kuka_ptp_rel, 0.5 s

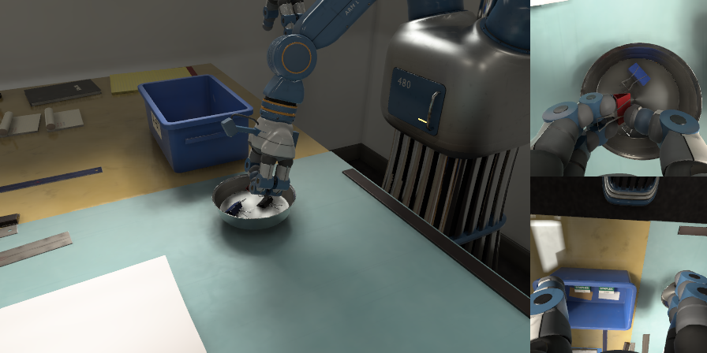R joints -4 41 14 92 -34 59 -54, 510 -79 270, 0 0 -100, 0 100 0, 115, tips 0 -72 116, 15 70 117, -15 70 117. L joints -4 76 -17 55 -21 32 102, 687 193 70, 32 13 -94, -4 -99 -15, 7, tips 0 17 108, 15 -12 110, -15 -12 111. Torso joints 264. Camera 943 766 449, -36 -79 -50, -91 42 -1

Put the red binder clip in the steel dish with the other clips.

R: PTP_REL {A1 0.00, A2 0.12, A3 -0.01, A4 -0.17, A5 0.01, A6 0.07, A7 -0.05}
L: PTP_REL {A1 1.67, A2 4.87, A3 0.30, A4 -5.74, A5 0.44, A6 0.54, A7 -0.66}
L: GRIP(2.6)
